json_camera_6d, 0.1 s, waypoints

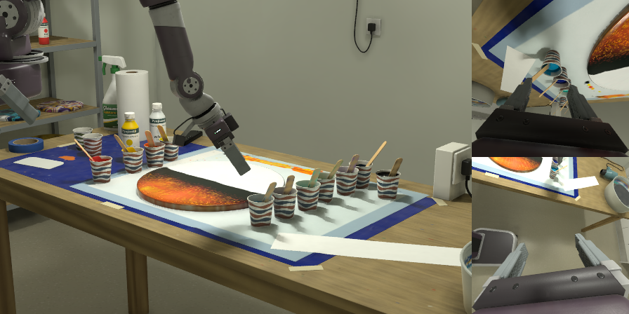R -402 -60 1358, 57 65 50, 79 -26 -55, 94. L 10 15 1759, 54 79 30, -15 -27 95, 70. Camera 1405, -1 -96 -27
{"right": {"position": [-0.402, -0.060, 1.358], "rotation": [0.225, -0.710, 0.667, 0.793, -0.264, -0.549], "gripper": 0.094}, "left": {"position": [0.010, 0.015, 1.759], "rotation": [-0.831, 0.556, 0.025, -0.150, -0.267, 0.952], "gripper": 0.070}}

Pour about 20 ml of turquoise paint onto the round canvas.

{"right": {"position": [-0.402, -0.060, 1.358], "rotation": [0.224, -0.711, 0.667, 0.792, -0.265, -0.549], "gripper": 0.094}, "left": {"position": [0.014, 0.055, 1.772], "rotation": [-0.762, 0.646, 0.051, -0.158, -0.262, 0.952], "gripper": 0.070}}
